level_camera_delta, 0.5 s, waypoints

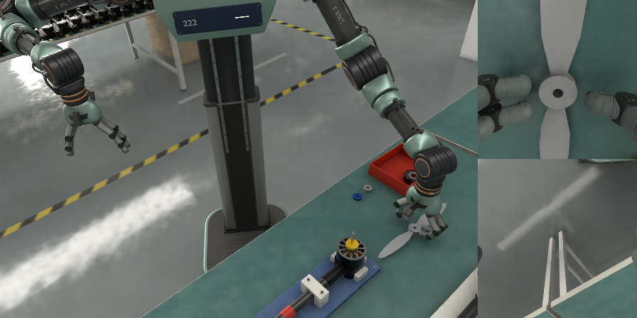R -431 574 783, 0 100 0, 100 0 4, 126, tips 0 -75 146, 12 74 147, -12 74 147. L 407 854 680, 0 100 0, -59 0 81, 39, tips 0 29 129, 12 -27 131, -12 -27 131. Base. Camera 868, -6 64 77, 100 10 0

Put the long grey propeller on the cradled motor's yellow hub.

R499500500500500500500 L500514500500502500487t500494500i500508500m500508500 B500499500
